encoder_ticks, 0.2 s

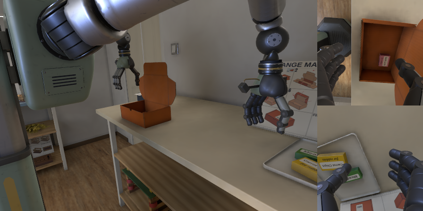R joints 122 62 -130 97 -77 13 50, 510 -442 112, 0 0 -100, 32 95 0, 70, tips 0 -44 145, 23 42 147, 0 43 147, -23 42 147. L joints 132 47 -122 127 -74 22 -15, 431 233 192, 0 0 -100, 100 0 0, 95, tips 0 57 145, 23 -56 146, 0 -56 147, -23 -56 147. Torso joints 703. Base. Camera -67 -687 326, 58 78 -24, 79 -61 -7
3434,2748,566,3151,1177,2191,2619,70,0,-44,145,23,42,147,0,43,147,-23,42,147,3552,2585,663,3493,1205,2299,1875,95,0,57,145,23,-56,146,0,-56,147,-23,-56,147,703,0,0,2048

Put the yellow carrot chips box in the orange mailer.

3434,2748,566,3151,1177,2191,2619,70,0,-45,145,23,42,147,0,42,147,-23,42,146,3552,2585,662,3492,1205,2299,1874,96,0,57,145,23,-56,146,0,-56,146,-23,-56,147,703,0,-53,2050
